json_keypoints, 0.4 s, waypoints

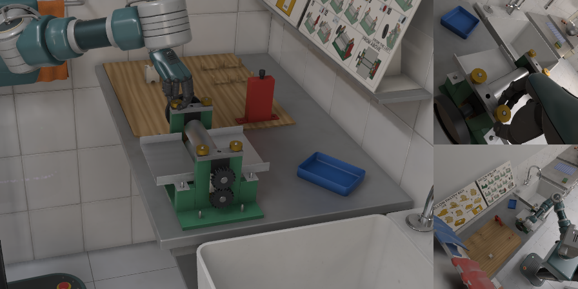R 425 -145 1028, -1 0 -100, 41 -91 -1, 26, tips 15 24 125, 24 66 125, 6 66 125, -10 40 66, -21 39 59. Base. Camera -12 -1479 1739, 33 79 -51, 93 -35 6
{"arm": {"points": [426.5, -145.0, 1148.4, 415.5, -123.9, 1028.6, 434.7, -166.1, 1028.3], "thumb": [14.8, 24.4, 124.5], "index": [24.1, 65.9, 125.2], "middle": [6.4, 65.7, 124.9], "ring": [-9.9, 39.9, 65.9], "little": [-21.0, 38.6, 59.1]}, "base": [0.0, 0.0, 0.000]}

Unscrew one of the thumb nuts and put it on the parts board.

{"arm": {"points": [426.8, -145.3, 1148.3, 419.5, -132.5, 1028.4, 431.2, -158.3, 1028.2], "thumb": [15.7, 38.0, 121.5], "index": [22.5, 57.5, 123.7], "middle": [6.4, 57.5, 123.3], "ring": [-9.9, 40.9, 63.9], "little": [-21.5, 38.9, 58.4]}, "base": [-0.1, 0.0, 0.000]}
